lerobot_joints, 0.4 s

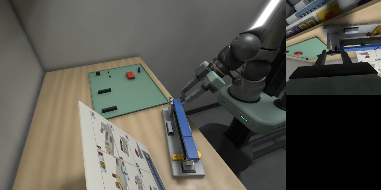R joints -54 -1 -31 125 -50 35 79, 501 87 118, 60 -22 -77, 34 94 0, 47. Torso joints 350. Camera 801 447 469, -26 -74 -62, -94 35 -2
{"j1.pos": -54.1, "j2.pos": -0.6, "j3.pos": -31.4, "j4.pos": 124.8, "j5.pos": -50.0, "j6.pos": 34.7, "j7.pos": 79.2, "grip.pos": 42, "t1.pos": 350.2}

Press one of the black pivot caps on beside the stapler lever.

{"j1.pos": -53.8, "j2.pos": -0.1, "j3.pos": -31.6, "j4.pos": 124.6, "j5.pos": -49.7, "j6.pos": 34.2, "j7.pos": 79.0, "grip.pos": 35, "t1.pos": 350.2}
